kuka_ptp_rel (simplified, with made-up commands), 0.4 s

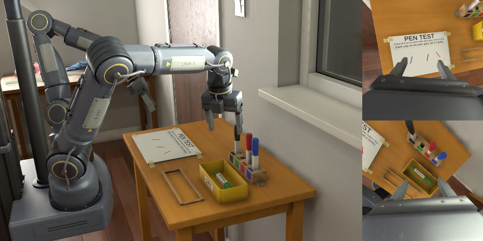R joints 17 23 28 82 -24 71 -32, 521 -231 197, 15 15 -98, 71 -70 0, 80. L joints -25 -6 -17 125 -20 39 5, 390 197 164, 40 -18 -90, -22 -97 10, 80. Torso joints 412. Base. Camera 86 -1306 645, 25 91 -34, 96 -29 -6

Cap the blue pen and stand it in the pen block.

END
